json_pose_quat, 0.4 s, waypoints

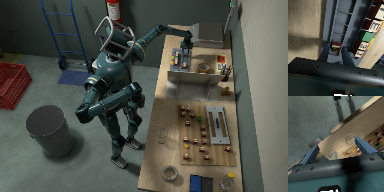R 360 -210 346, 0 0 -100, 0 100 0, 110. L 223 758 50, -1 -1 -100, -92 -40 2, 36. Base. Camera 919 -926 1560, -37 53 -76, 83 55 -3
{"right": {"position": [0.360, -0.210, 0.346], "rotation": [0.000, 0.000, 1.000, 0.000], "gripper": 0.110}, "left": {"position": [0.223, 0.758, 0.050], "rotation": [0.009, 0.837, -0.547, -0.002], "gripper": 0.036}, "base": [0.000, 0.000, 0.000]}

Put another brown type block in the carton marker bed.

{"left": {"position": [0.213, 0.744, 0.121], "rotation": [0.008, 0.814, -0.581, -0.003]}}
